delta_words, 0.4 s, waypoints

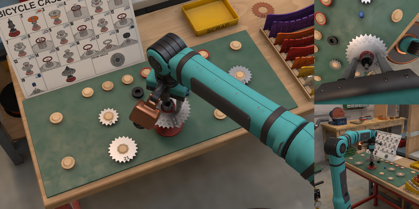R 9 1026 664, 0 100 0, 92 0 -40, 56. Camera 1143, -2 84 54, 100 2 0

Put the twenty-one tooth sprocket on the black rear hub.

R left 12 up 49 near 9 cw 3 open 7
